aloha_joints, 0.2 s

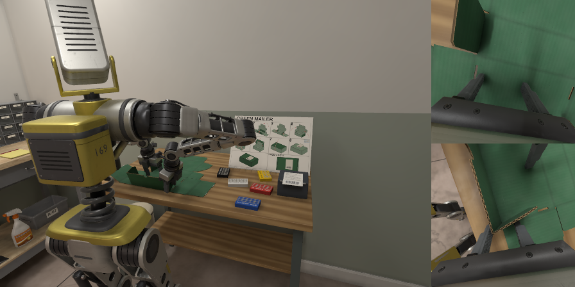R joints 68 44 -109 131 34 -63 25, 311 -79 33, 29 28 -92, 94 -26 22, 45. L joints 70 26 -97 96 58 -71 67, 447 67 17, 22 -4 -98, -18 -98 0, 79. Torso joints 459. Base. Camera -550 -502 519, 93 22 -30, 22 -98 -5
[1.215, 0.458, -1.697, 1.679, 1.007, -1.241, 1.163, 0.72, 1.184, 0.767, -1.899, 2.294, 0.596, -1.092, 0.433, 0.41, 0.459, 0.000, 0.000, 0.000]

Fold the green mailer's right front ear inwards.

[1.198, 0.449, -1.707, 1.656, 1.003, -1.227, 1.158, 0.73, 1.232, 0.683, -1.866, 2.187, 0.816, -1.031, 0.329, 0.41, 0.458, 0.000, 0.000, 0.000]
